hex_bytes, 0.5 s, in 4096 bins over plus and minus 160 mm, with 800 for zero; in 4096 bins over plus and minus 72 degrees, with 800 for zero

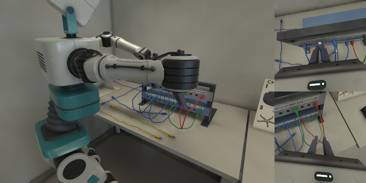R 234 349 715, 46 87 20, 40 0 -92, 23. L 117 347 996, 30 87 40, 80 0 -60, 13. Base. Camera 530, 0 36 93, 100 0 0

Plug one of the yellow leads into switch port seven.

800800800800800800D1C8097EB7E3800800800FF9800800800
